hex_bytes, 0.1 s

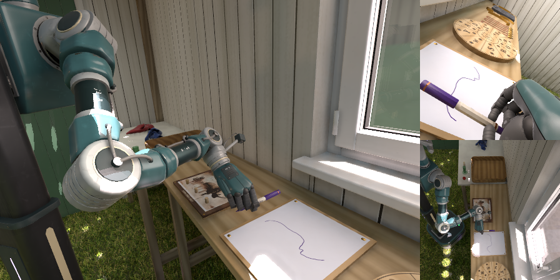R 76 363 491, 23 97 -4, 41 -14 -90, 0, tips 18 36 105, 19 56 107, 7 45 63, -10 42 56, -22 42 51. Base. Camera 422, -3 30 95, 100 9 0

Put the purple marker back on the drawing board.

7AB76384780877A7C2FF0800800800800800800800800800800800800800800800800800800
